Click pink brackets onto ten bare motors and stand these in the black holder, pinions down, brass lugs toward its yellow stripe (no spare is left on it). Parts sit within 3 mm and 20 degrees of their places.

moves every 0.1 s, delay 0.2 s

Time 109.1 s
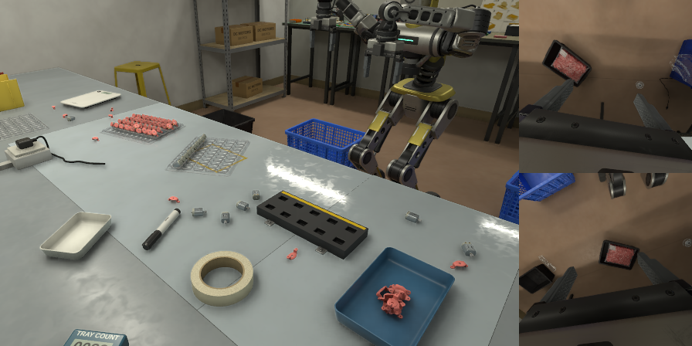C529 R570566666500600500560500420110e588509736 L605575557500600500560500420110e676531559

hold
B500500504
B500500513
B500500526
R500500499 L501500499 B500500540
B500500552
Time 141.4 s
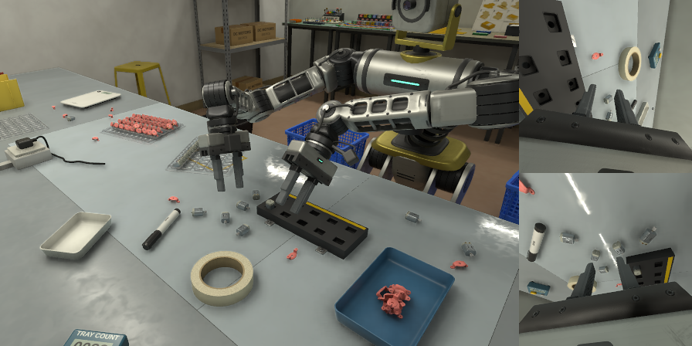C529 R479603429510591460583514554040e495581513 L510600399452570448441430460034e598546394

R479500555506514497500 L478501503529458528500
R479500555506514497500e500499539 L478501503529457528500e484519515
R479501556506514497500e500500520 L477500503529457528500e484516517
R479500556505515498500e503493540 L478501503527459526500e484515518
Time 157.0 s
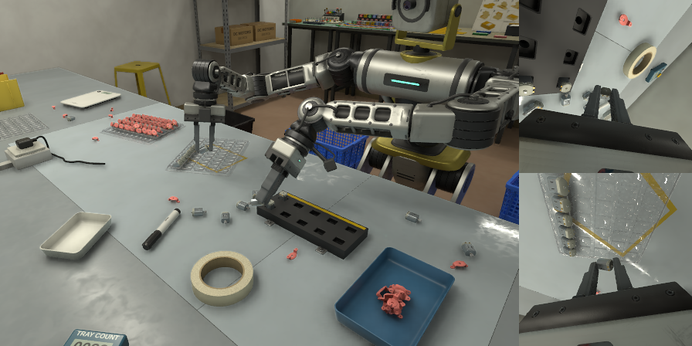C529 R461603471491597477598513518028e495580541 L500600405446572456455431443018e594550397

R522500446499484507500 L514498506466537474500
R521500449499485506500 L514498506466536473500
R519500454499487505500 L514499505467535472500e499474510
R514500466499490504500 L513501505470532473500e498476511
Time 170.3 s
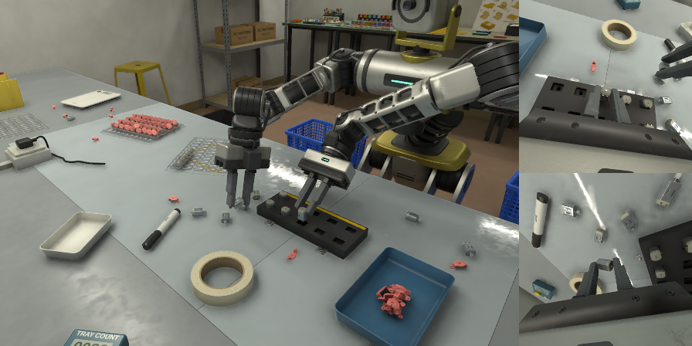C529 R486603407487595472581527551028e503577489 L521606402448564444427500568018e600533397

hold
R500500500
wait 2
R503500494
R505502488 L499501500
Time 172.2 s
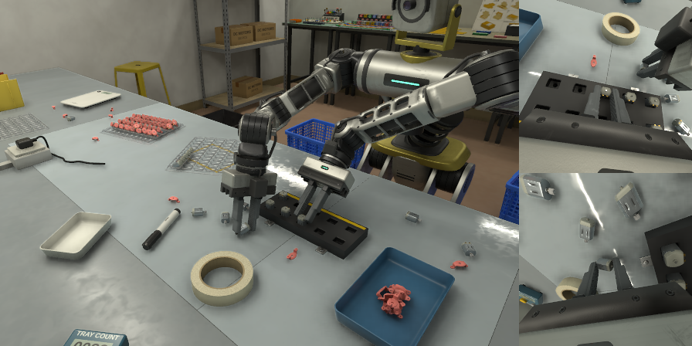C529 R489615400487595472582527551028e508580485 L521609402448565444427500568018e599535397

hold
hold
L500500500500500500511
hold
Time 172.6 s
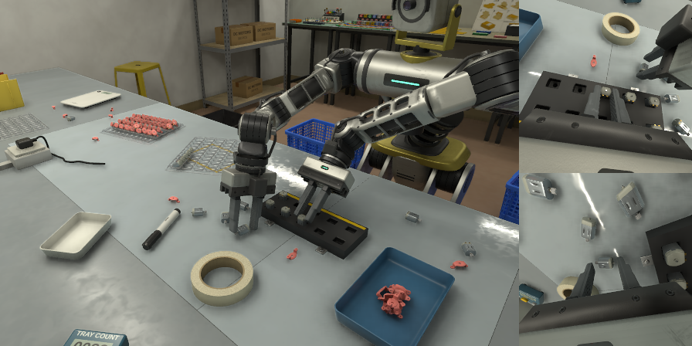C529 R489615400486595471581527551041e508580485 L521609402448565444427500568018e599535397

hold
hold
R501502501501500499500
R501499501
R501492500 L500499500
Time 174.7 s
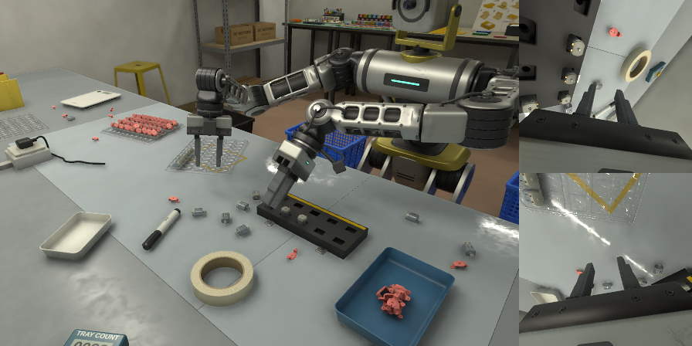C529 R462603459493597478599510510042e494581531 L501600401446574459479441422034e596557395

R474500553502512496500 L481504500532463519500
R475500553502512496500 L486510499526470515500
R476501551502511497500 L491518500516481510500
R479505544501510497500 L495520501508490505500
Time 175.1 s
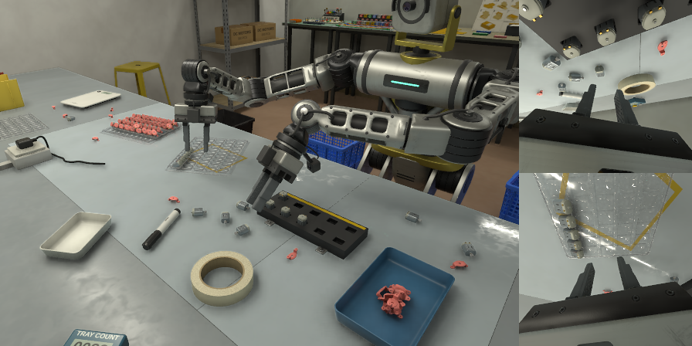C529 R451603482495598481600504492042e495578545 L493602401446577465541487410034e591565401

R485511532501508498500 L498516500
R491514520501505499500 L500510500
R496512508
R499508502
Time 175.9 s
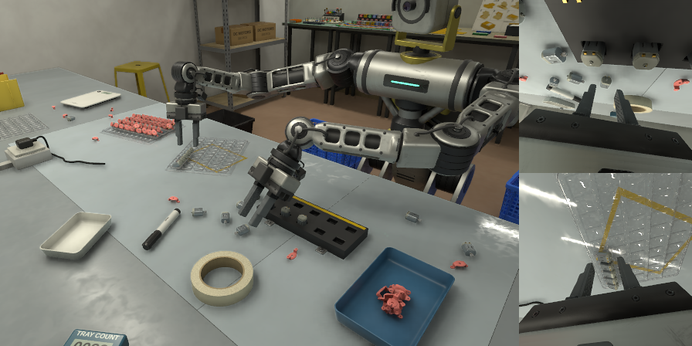C529 R443608500496599483598500478042e497576553 L491610402446577466553500415034e591569402

hold
R500503500 L500503500
R500506500 L499505500
R500510500 L498509500
R500513500 L498512500
R499512500 L499512500
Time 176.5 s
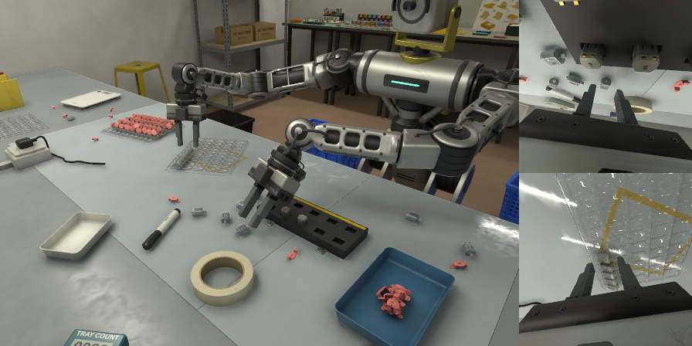C529 R442610500496599483598500478042e498577553 L491611401446577466553500415034e590570403

R500509500 L500508500
R500506500 L500505500
hold
L500501500
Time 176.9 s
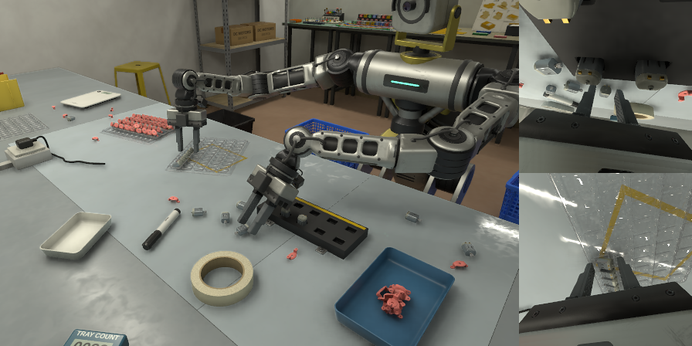C529 R442615500496599483598500478042e498578554 L491615402446577466553500415034e590572403

R500502500500500499460 L500500500500500500466
hold
hold
R500502500500500500500
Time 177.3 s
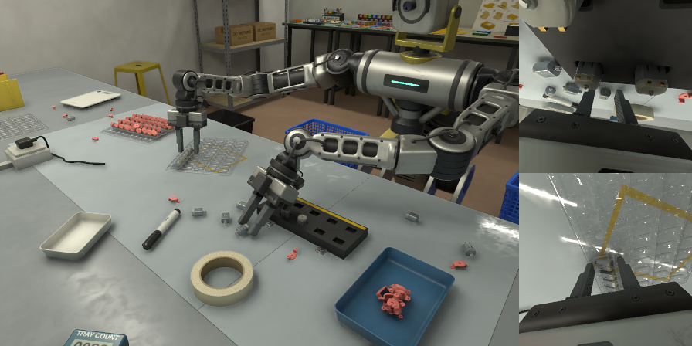C529 R442614500496598483598500478028e498578554 L491616402446577466553500415019e590572403

hold
hold
R500500500 L500498500
R500496500 L500494500
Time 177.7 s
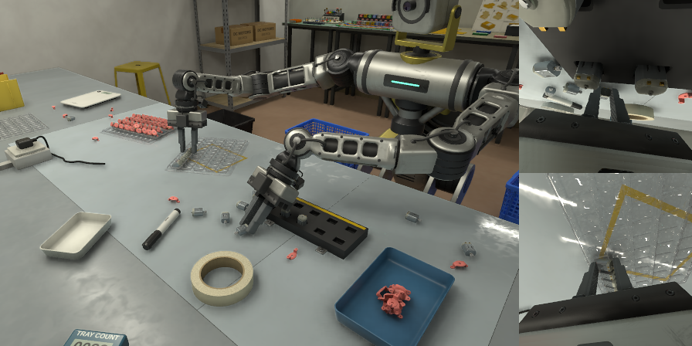C529 R442614500496598483598500478028e498578554 L491616402446577466553500415018e590572403

R500485499 L500485500e500489498
R501476497500499500500 L500477500499501500500
R506475488500497501500 L502471501496504498500
R511479477499494502500 L505473503492510495500
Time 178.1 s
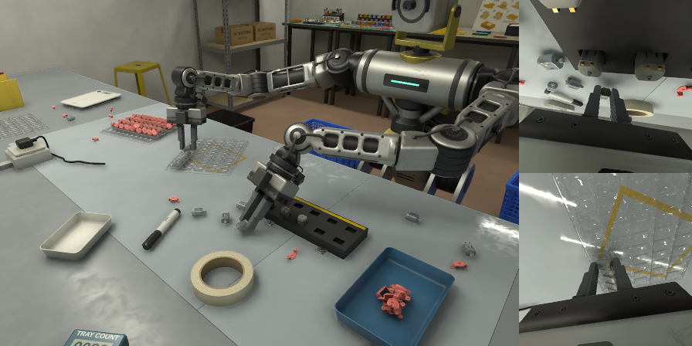C529 R442609499496598483598500478028e497576553 L491610401446577466553500415018e590569402

R518487462499491503500 L510479505483520490500
R523494451499488503500 L515489508475529485500
R526499445499487504500 L518495510470536482500e506481491
R527500444498486504500e497512467 L519497511468539479500e507477492
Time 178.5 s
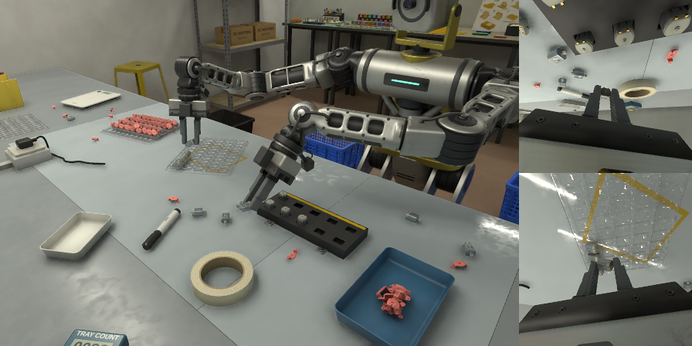C529 R449603484495598482600504491028e495577545 L495601404446576463526473407018e592562400

R527500444498486504500 L520498511467539477500e505476495
R526500444499487504500 L520499511467539477500e504476497
R526499444499487505500 L520498511468539476500
R527500444498486505500 L520498511468538475500
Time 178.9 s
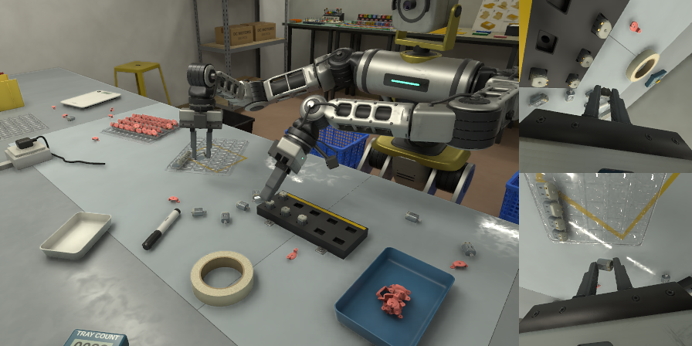C529 R461603460493597479599510511028e494581530 L503600408447573457462434435018e595552397

R527501444498486505500 L519498511467538474500
R526500444499487505500 L519498511468538474500
R526499444499487505500 L520498511468538473500e500472508
R526500445499487505500 L520499511468537473500e499471511
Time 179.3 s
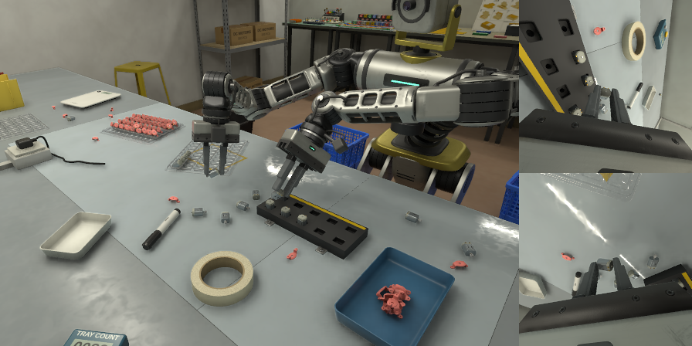C529 R472603436490596476594517530028e496581512 L511599413448571452418442502018e596542398

R526500447499487505500 L518501511471533474500
R524500450499488505500 L515505509475529477500
R518500463499491504500 L510511506483520484500
R511500477499495503500 L506516503491511491500
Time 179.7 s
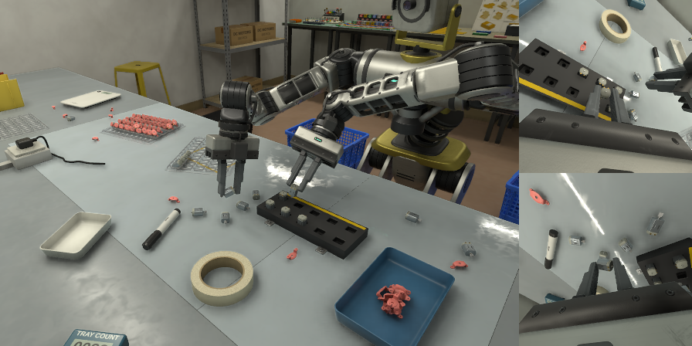C529 R483603413488596473585524547028e501578494 L519600417450568447421488560018e595531402

R504500489 L502516502496504496500
R502500497500499500500 L500511500
R500500500 L500505500
L500502500
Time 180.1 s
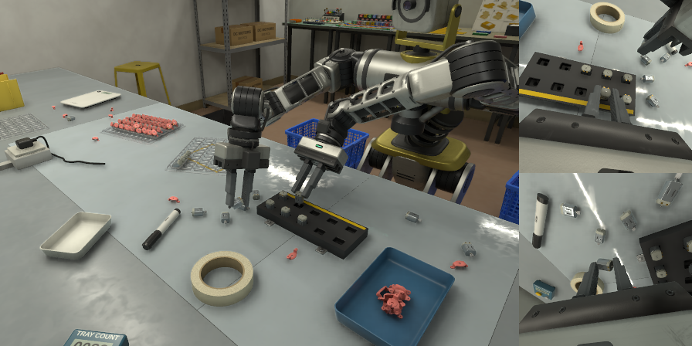C529 R486603407487595472582526551028e504577489 L521605418450568446427500568018e593533404

hold
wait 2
R503500495
R506502489 L500501500
R508509484 L500503500
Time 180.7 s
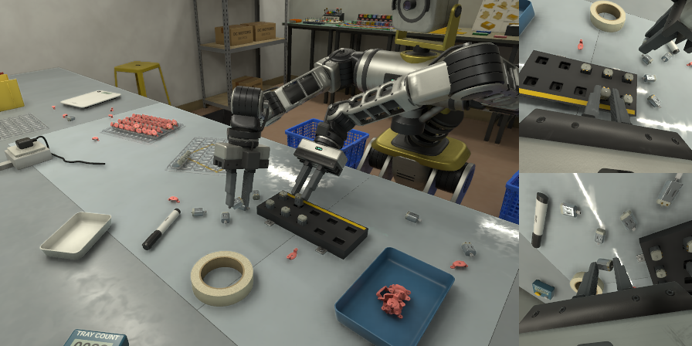C529 R486603407487595472582526551028e504577489 L521606418450568446427500568018e593533404

R507515484 L499505500
R504521490 L499506500
R502523496 L500506500
R501519499 L500505500
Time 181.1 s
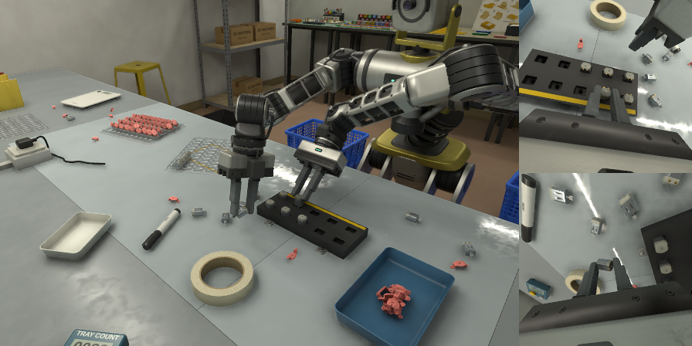C529 R489607401488595472582526551028e507577484 L520607418450568446426500568018e592534404

R500513500 L500504500
R499507501
R499505501
R500502500
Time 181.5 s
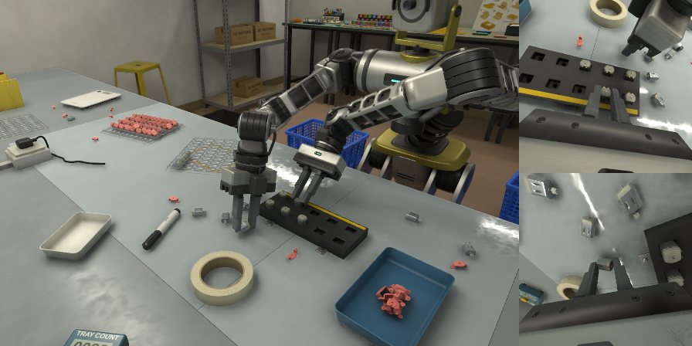C529 R489615400487595472582526551028e508580485 L520609418450568446427500568018e592535404

hold
hold
R500501500500500500515
hold
hold
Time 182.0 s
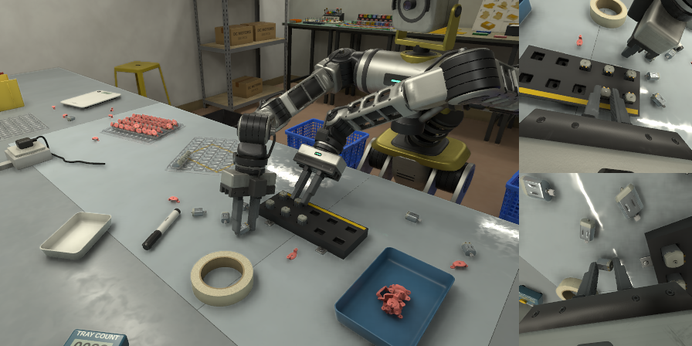C529 R489615400487595471582527551036e508580485 L520609418450568446427500568018e592535404

hold
L500501500500500500511
hold
hold
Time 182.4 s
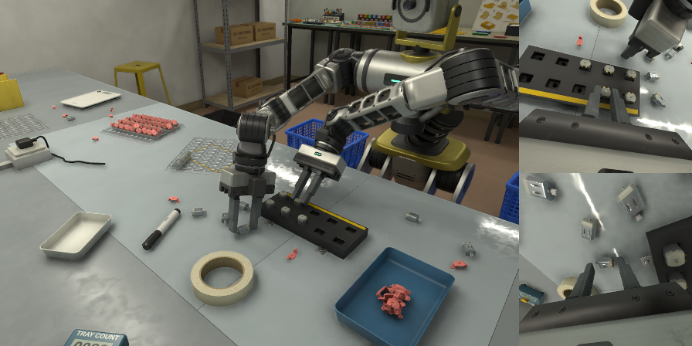C529 R489615400487595471582527551042e508580485 L520610418450568446427500568029e592535404

hold
R502501501
R502499501
R501491500 L500498499
R499480500 L500495499
R497474506500501499500 L500489500501500500500
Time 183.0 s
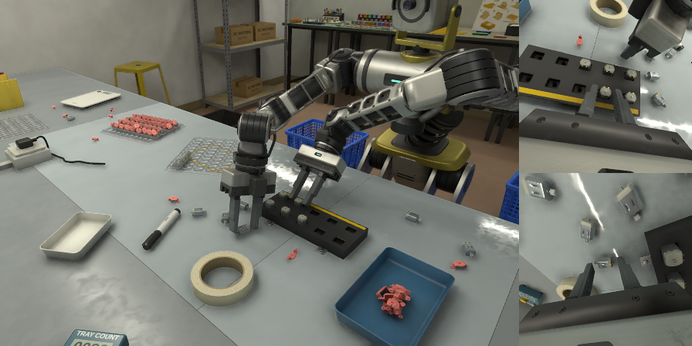C529 R489615400487595472582526551043e508580485 L520610418450568446427500568029e592535404

R492474516500504498500 L499481500502499501500
R484481530500507497497 L496478498507492506505
R477491543500510496500 L491482495515483514500
R473498552501512495500 L486490492522474521500e504510491
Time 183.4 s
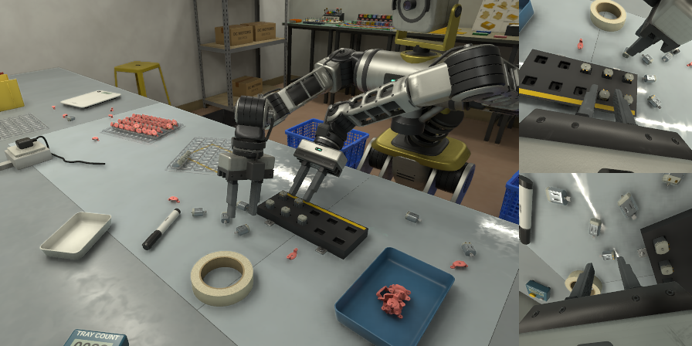C529 R487604405488595472584525548043e504577489 L520604418450568447425497567031e594532403

R472500555501513495500 L482496489528466525500
R472500556501513495500 L480499489532462528500
R471501555501513495500e491507540 L480501488534461529500
R471500555501513495500 L480501488534461528500
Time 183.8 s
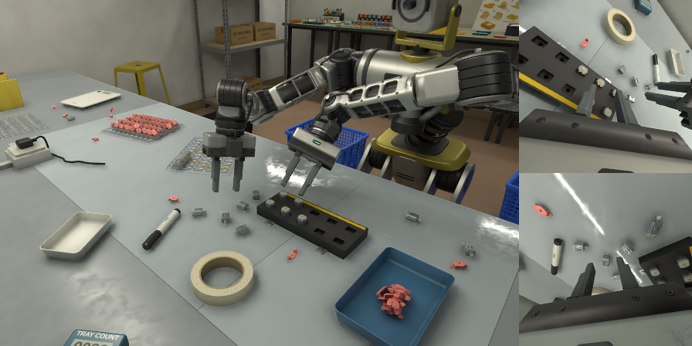C529 R476603427489596474593519532040e497580507 L514600414450571450414454523034e595540398

R472500555501513495500 L480501488534461527500
R471500556502513495500 L480501489534460526500e496525500
R471500555502513495500 L480501489534459525500e496523502
R471500555501513495500 L480500489534459524500
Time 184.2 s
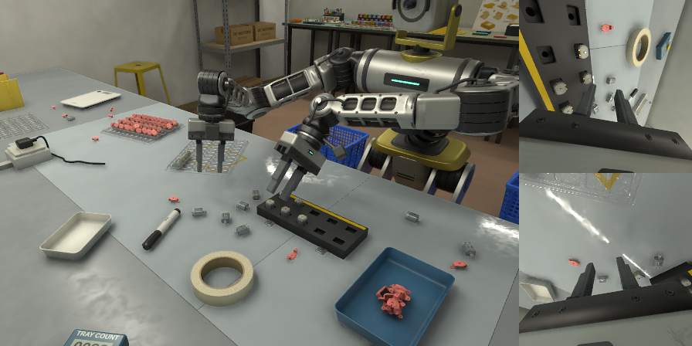C529 R463603451492597477598512514040e494581524 L505600409447573457448432449034e595552396

R472500555501514496500 L480501489534459523500
R472500555502514496500 L481502489533460522500
R472501555502513496500 L482504490531463520500e494517508
R475504548501511496500 L486510492525470515500e495515508
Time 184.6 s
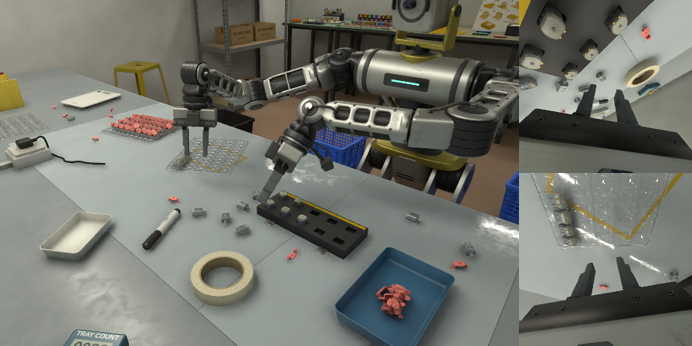C529 R451603475494598480600505494040e494578539 L497601404447576462514463408034e593562399

R481511536501509497500 L491518495516481510500e496514506
R489514522501505499500 L496521498508491505500
R495513510501502500500 L499516499
R499508502 L500509500
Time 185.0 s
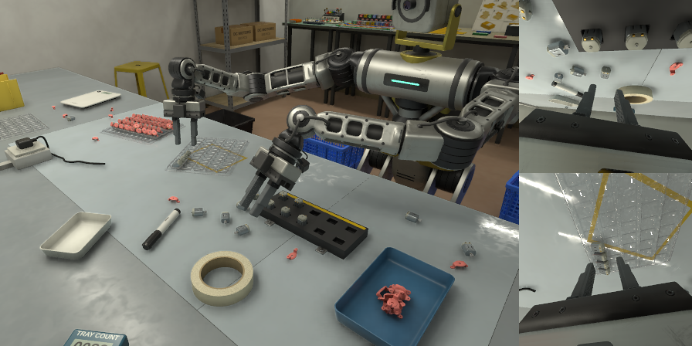C529 R442606493497598482598500479040e496576547 L491606401446577466552499415034e591568401

R500504499 L500504500500500500500
hold
R500500500
hold
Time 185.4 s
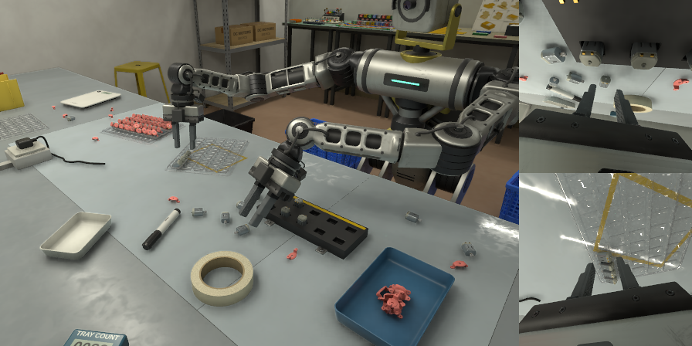C529 R441609494496598483598500478040e496577547 L491610401445577466553500415034e591569402

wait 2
R500503500 L499503500
R500506500 L499505500
R500510500 L498509501
R500512500 L498511501
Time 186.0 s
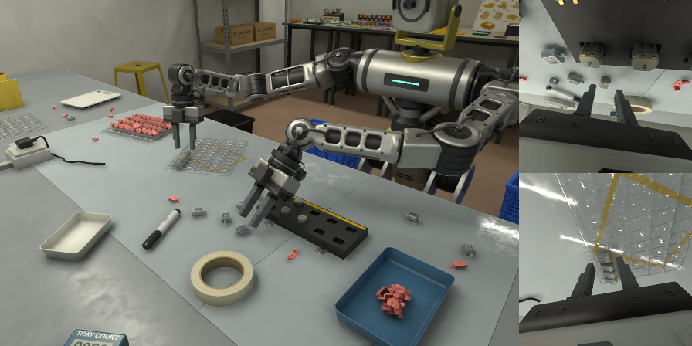C529 R441610494496598483598500478040e496577548 L491611401446577466553500415034e591570402

R500512500 L499511501
R500509500 L500509500
R500506500 L500505500
L500502500
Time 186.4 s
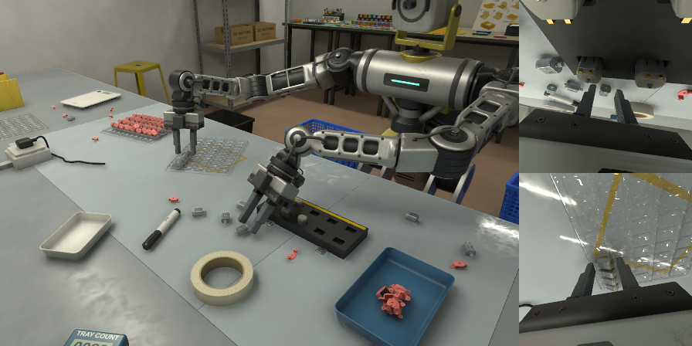C529 R441614494496598483598500478040e497579548 L491615402445577466553500415034e591572403

R500502500
R500502500500500500461 L499501500500500500466
hold
hold
hold
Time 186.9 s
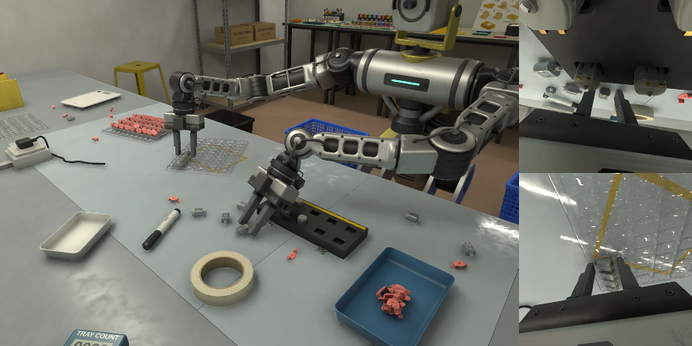C529 R441614494496598483598500478028e497579548 L491616402445577466553500415019e591572403

hold
hold
R500500500 L500498500
R500496500 L500494500
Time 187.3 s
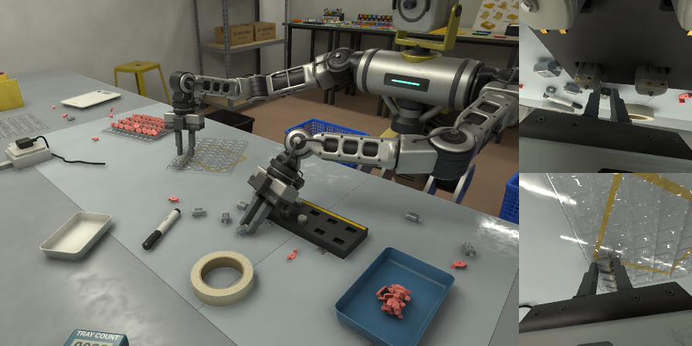C529 R441614494496598483598500478028e497579548 L491616402445577466553500415018e591572403

R500486500 L500485499
R502476498 L501476500499501500500
R506474489500498500500 L503471500496505498500
R511478478500494501500 L506472498491510495500
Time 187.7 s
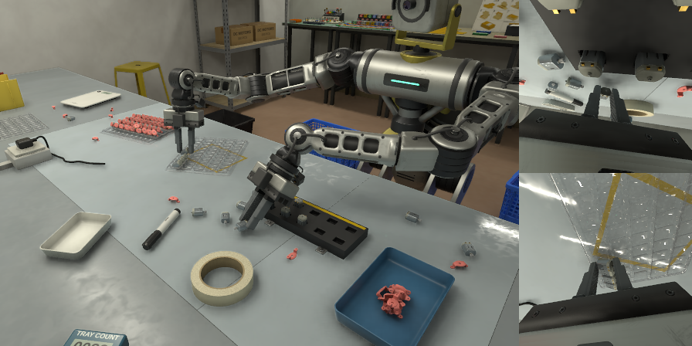C529 R441609494496598483598500478028e496577548 L491610402445576466552500415018e591570402

R519487463499491503500 L512480497483520490500e509481488
R525495452499489504500 L519489496475529485500e514481484
R527499446499487504500 L523495495469535482500e516481483
R528500445498487504500 L525498495467538480500e516479484
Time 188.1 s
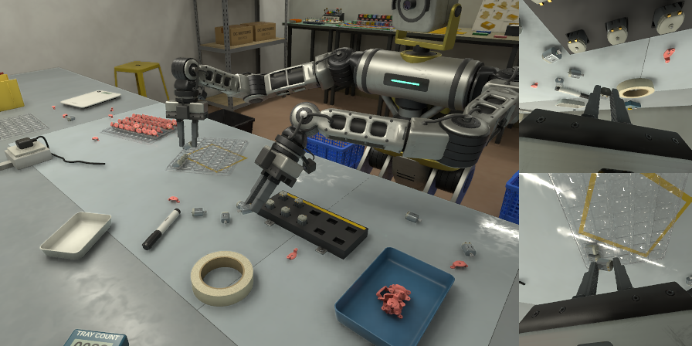C529 R449603480494598482599504490028e494578540 L496601401446575463525473407018e594562398

R528500445498487504500 L526498495466539478500
R528500446499487504500 L526498495466538477500
R528500446499487504500 L525499495466538476500
R528500445498487505500 L525498495466537475500
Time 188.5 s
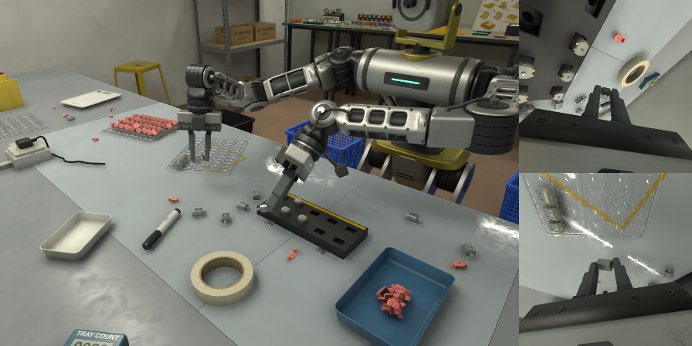C529 R461603456493597479599510509028e494580526 L507600398446572457463433436018e601553391

R528500445498487505500 L525498495466537474500e513471496
R528499445499487505500 L525498495466536473500e512469499
R528499446499487505500 L526498495466536472500e511470501
R528499446499487505500 L525498495467535472500e510472502
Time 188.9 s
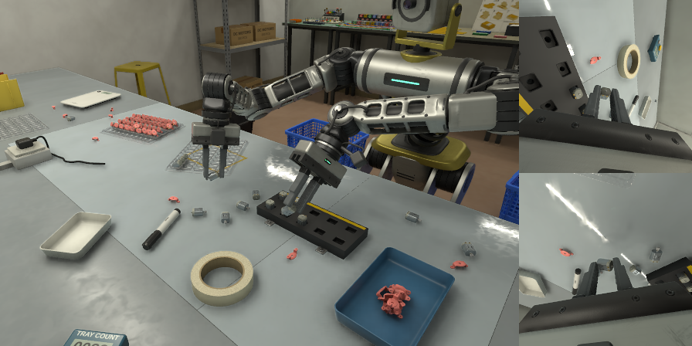C529 R473603433490597476595517528028e496581509 L517599396447569450420441504018e607541389

R528500446499487505500 L523501496470532474500e508477503
R527502448499488505500 L520505496473527477500e504481505
R523507456499490504500 L514511497481519483500
R517513467499492504500 L507516499490510490500
